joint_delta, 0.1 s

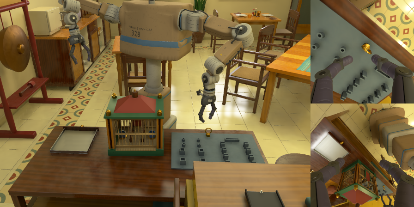R joints 132 60 -125 127 -65 20 -8, 325 -302 359, 7 24 -97, -96 26 0, 69, tips 0 -43 146, 0 42 147. L joints 82 75 -122 111 -53 -16 96, 239 453 121, -1 0 -100, -90 44 1, 36, tips 0 26 146, 0 -26 146. Torso joints 733. Base. Camera 1432 790 854, -78 -42 -47, -47 88 -1

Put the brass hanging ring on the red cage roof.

R500500500500500500500501t500500500i500500500 L452492497464553498562500t500501500i500501500
